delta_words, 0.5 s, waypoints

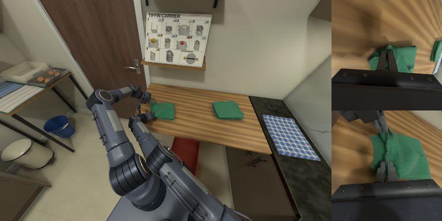R -112 677 554, 33 57 75, 89 -46 -5, 5. L -109 679 682, 63 75 19, 77 -64 -4, 4. Base. Head 29 49. Camera 718, 0 75 66, 100 0 0

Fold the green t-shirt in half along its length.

R left 6 down 1 away 1 tipleft 2 open 10 L left 7 down 3 away 1 tipaway 0 open 15 B500500500 E501500
